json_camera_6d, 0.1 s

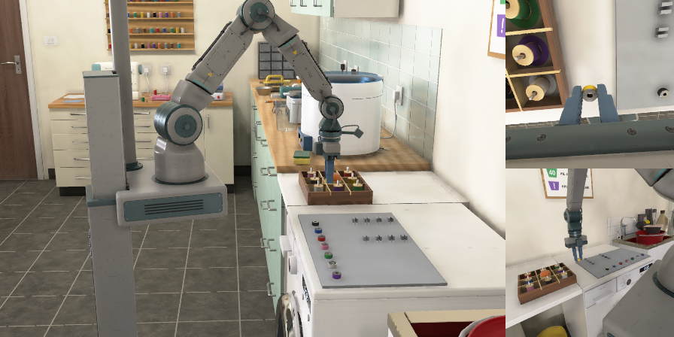R 237 30 1836, 0 97 26, 4 26 -97, 19. Base. Camera 624, 0 -96 -27
{"arm": {"position": [0.237, 0.030, 1.836], "rotation": [0.999, -0.014, 0.033, 0.036, 0.258, -0.965], "gripper": 0.019}, "base": [0.000, 0.000, 0.000]}

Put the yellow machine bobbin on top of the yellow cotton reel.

{"arm": {"position": [0.265, 0.017, 1.881], "rotation": [0.999, -0.018, 0.032, 0.036, 0.262, -0.965], "gripper": 0.000}, "base": [0.000, 0.000, 0.000]}
